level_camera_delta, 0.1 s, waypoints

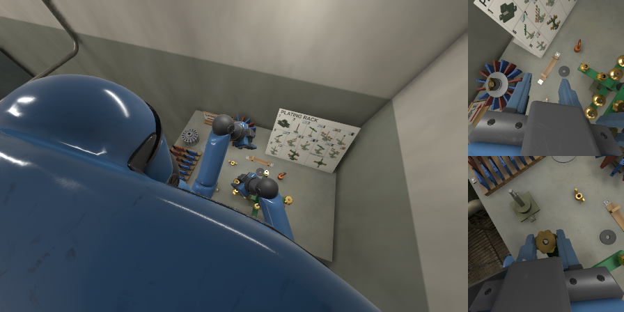R 16 704 244, -42 82 39, 68 0 74, 36. L 83 596 398, 53 81 26, 7 27 -96, 48. Base. Camera 1752, 0 88 48, 100 0 0

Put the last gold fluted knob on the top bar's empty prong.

R500500500501500500512 L500500501 B500500500
